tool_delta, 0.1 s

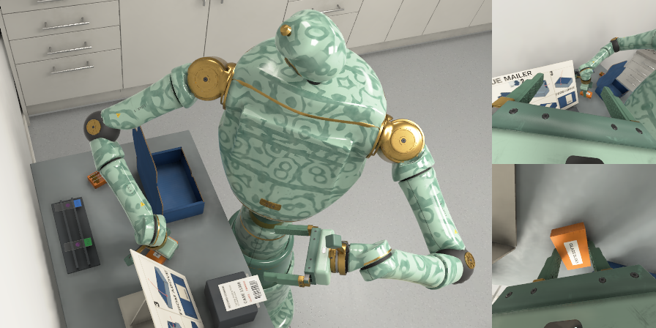R -35 1418 726, 13 96 23, -86 0 50, 49. L 214 1020 534, -92 35 19, 23 7 97, 110. Base. Camera 1435, 12 80 59, 99 -15 0

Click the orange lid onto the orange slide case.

R499500493500500500490 L500500500 B500500500
